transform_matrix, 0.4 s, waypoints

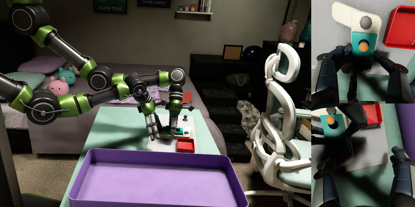R 653 209 860, 45 -15 -88, 5 -98 19, 126, tips 0 -75 145, 12 74 147, -12 74 147. L 712 271 845, 0 3 -100, 15 -99 -3, 43, tips 0 30 144, 12 -31 146, -12 -31 146. Base. Camera 829 -690 1399, -19 89 -41, 97 23 5
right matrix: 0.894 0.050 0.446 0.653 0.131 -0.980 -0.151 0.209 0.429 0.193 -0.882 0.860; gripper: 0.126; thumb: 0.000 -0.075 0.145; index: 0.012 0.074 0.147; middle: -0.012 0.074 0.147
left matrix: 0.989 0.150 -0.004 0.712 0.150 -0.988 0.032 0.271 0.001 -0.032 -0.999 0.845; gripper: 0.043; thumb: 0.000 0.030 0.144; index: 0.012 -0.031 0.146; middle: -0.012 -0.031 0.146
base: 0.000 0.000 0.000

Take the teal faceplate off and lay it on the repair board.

right matrix: 0.899 0.035 0.438 0.653 0.147 -0.964 -0.223 0.207 0.414 0.265 -0.871 0.843; thumb: 0.000 -0.076 0.145
left matrix: 0.989 0.149 -0.014 0.714 0.150 -0.985 0.083 0.272 -0.002 -0.084 -0.996 0.849; gripper: 0.028; thumb: 0.000 -0.014 0.120; index: 0.012 0.007 0.130; middle: -0.012 0.007 0.130
